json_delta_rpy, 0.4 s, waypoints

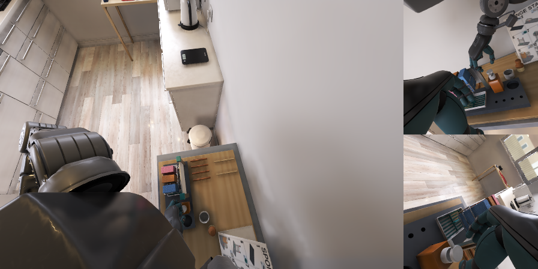R 68 42 193, 33 -6 -94, 16 99 -1, 41, tips 15 19 124, 24 74 125, 6 74 125, -10 40 66. L -149 163 243, 19 -9 -98, -97 11 -20, 52, tips 15 -13 125, 23 -81 126, 7 -80 125, -10 -40 66. Base. Camera 197 45 888, 25 30 -92, 77 -64 0

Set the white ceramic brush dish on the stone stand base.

{"right": {"position": {"x": -12.6, "y": 14.4, "z": 21.9}, "rotation": {"roll": 1.7, "pitch": -9.4, "yaw": -8.5}, "grip": 0.73, "thumb": {"thumb_x": 0.0, "thumb_y": -15.0, "thumb_z": 0.0}, "index": {"index_x": 0.0, "index_y": 15.0, "index_z": 0.0}, "middle": {"middle_x": 0.0, "middle_y": 15.0, "middle_z": 0.0}, "ring": {"ring_x": 0.0, "ring_y": 0.5, "ring_z": -0.9}}, "left": {"position": {"x": -0.4, "y": 0.1, "z": -0.1}, "middle": {"middle_x": -0.1, "middle_y": 0.7, "middle_z": -0.3}, "ring": {"ring_x": 0.0, "ring_y": 0.0, "ring_z": -0.3}}, "base": {"forward": 0.1, "left": 0.0, "turn_left": 0.0}}
